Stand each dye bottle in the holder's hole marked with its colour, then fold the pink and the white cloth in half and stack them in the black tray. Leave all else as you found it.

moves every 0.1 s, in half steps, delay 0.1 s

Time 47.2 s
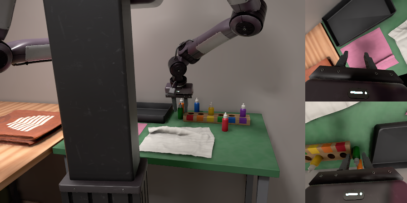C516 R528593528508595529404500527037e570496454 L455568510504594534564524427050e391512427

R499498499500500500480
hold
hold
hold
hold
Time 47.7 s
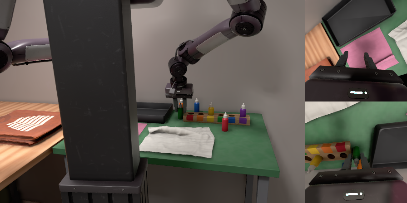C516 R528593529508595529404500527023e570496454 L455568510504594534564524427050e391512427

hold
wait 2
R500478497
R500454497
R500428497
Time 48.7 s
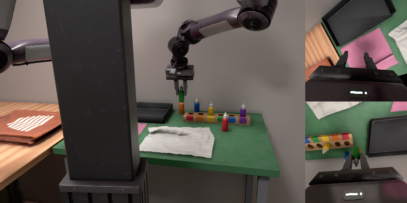C516 R529573528508595530404500527023e576492453 L455568510504594534564524427050e391512427

R574438481
R589464477
R596486475
R596508475503500500500
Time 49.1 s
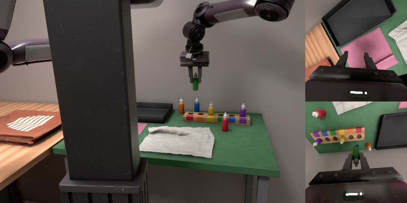C516 R546559524509595529404500527023e586486447 L455568510504594534564524427050e391512427

R592524477
R581546479e529478463
R565564484e513490479
R541578490
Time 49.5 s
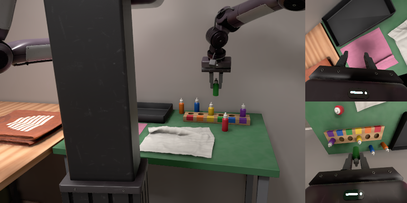C516 R566567519508595530404500527023e596480436 L455568510504594534564524427050e392512427

R523578495
R509562494
R499538496
R497520497
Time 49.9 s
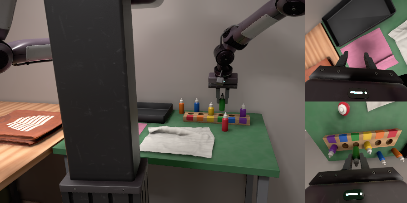C516 R571582518508595530404500527023e594483434 L455568510504594534564524427050e391512427

R497508497
hold
hold
R499498499
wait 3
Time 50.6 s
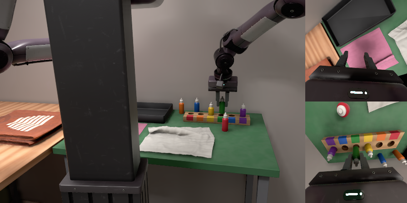C516 R570584518508595530404500527023e593484434 L455568510504594534564524427050e391512427

hold
R496498499
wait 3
R496502499
R496506499
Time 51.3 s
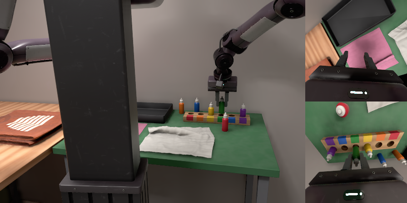C516 R570585518508595530404500527023e593485434 L455568510504594534564524427050e391512427

R497514497
R499520499
R499524499
R497524497
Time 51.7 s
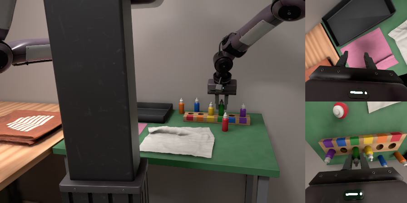C516 R570588519508595530404500527023e592486435 L455568510504594534564524427050e391512427

R497514497
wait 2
R499498499500500500510
R499498499500500500509
hold
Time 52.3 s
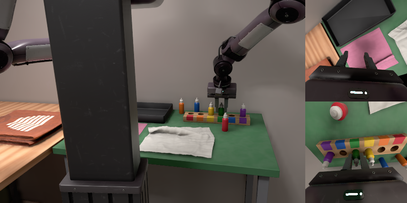C516 R570591518508595530404500527023e590488435 L455568510504594534564524427050e391512427

hold
hold
hold
R499496499
R499480499
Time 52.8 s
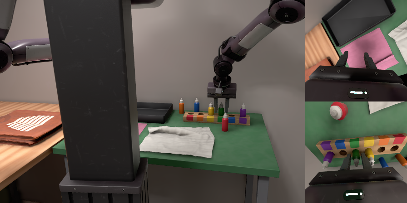C516 R570591518508595530404500527032e590488435 L455568510504594534564524427050e391512427

R499460499
R493440504
R484430515500500500519
R464442538e488498537
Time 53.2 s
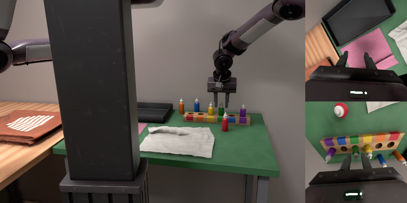C516 R569584519508595530404500527032e593485434 L455568510504594534564524427050e391512427

R447464558499502499500e467514558
R437482567e449524567
R436490569e443522567
R439494563
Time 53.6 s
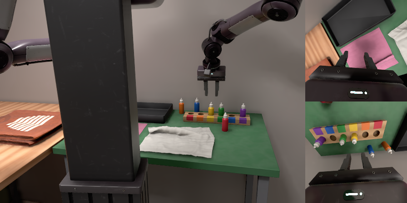C516 R561575528509595530404500528032e587487444 L455568510504594534564524427050e392512427

R447496552500500500500
R466504534
R484512515
R494510506
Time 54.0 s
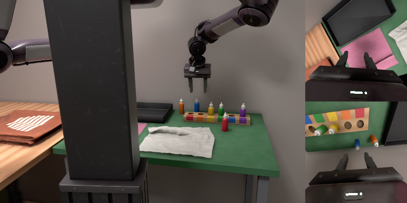C516 R549575542509595529404500528051e577490455 L455568510504594534564524427050e391512427

R496506501
hold
hold
hold
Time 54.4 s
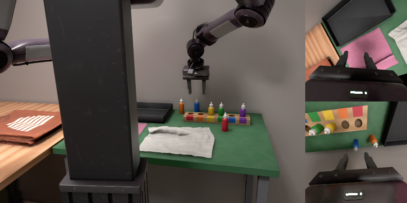C516 R548577544509595530404500528051e575490456 L455568510504594534564524427050e391512427

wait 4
R500500497
hold
R500498497
hold
hold
R500514500
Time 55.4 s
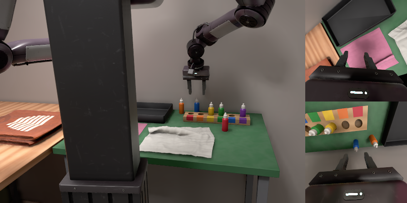C516 R548577543509595530404500528051e575490456 L455568510504594534564524427050e391512427

R501532501500500500486
R500548503500498500500
R500554503
R500548503
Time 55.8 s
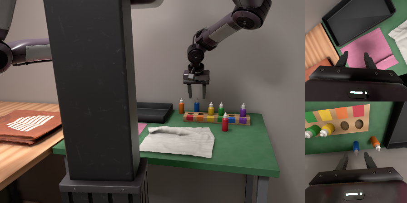C516 R548582544509595529404500528051e572492457 L455568510504594534564524427050e391512427

R499532501
R499516499
R500508497
hold
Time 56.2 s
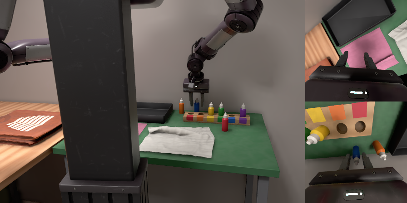C516 R548592545509595529404500527037e568494458 L455568510504594534564524427050e391512427

hold
R499498499500500500479
hold
hold
hold
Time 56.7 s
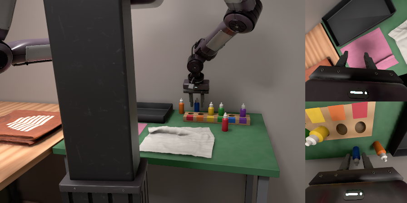C516 R548593545509595529404500527037e568494459 L455568510504594534564524427050e391512427

hold
hold
hold
hold
R500476497500500500504
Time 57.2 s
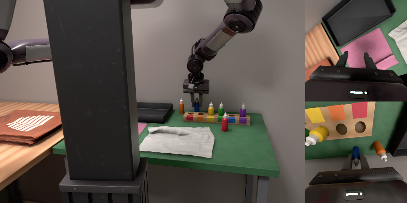C516 R548593545509595529404500527023e568494459 L455568510504594534564524427050e391512427

R500452497
R501428499e528478500
R501412496
R510402490
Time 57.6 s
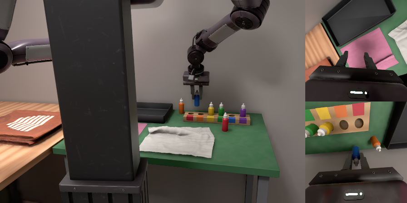C516 R548581545509595530404500527023e572491458 L455568510504594534564524427050e391512427

R520404480
R540418464
R556438448
R568464436
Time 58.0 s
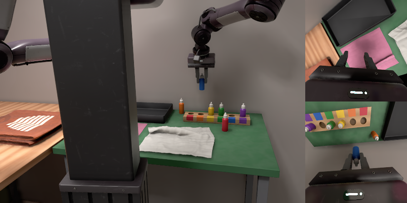C516 R555562539509595530404500527023e582487453 L455568510504594534564524427050e391512427

R574488430e559468437
R574508430
R573524434501500501500
R561546443
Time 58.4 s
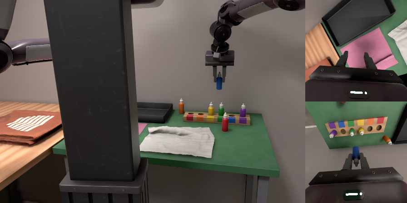C516 R571561525508595530404500527023e594480439 L455568510504594534564524427050e391512427

R548564455
R531578469
R519580482
R504562490
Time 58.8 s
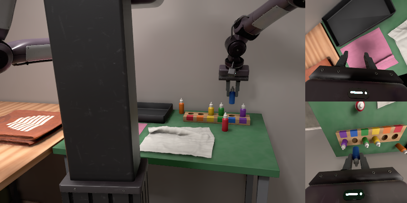C516 R580576516508595530404499527023e598478429 L455568510504594534564524427050e391512427

R499538496
R497520497
R497508497
hold
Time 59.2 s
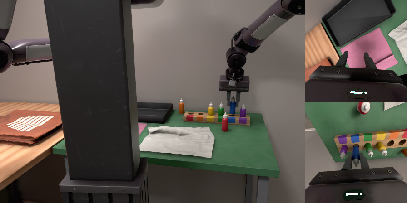C516 R581584516508595530404499527023e596482430 L455568510504594534564524427050e391512427

R499498499
hold
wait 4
R496498499
hold
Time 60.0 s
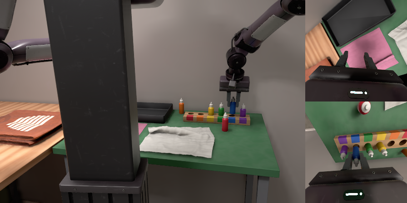C516 R581584516508595530404499527023e595483430 L455568510504594534564524427050e391512427

hold
R499496499
hold
R499498499
R497502497
R496508496
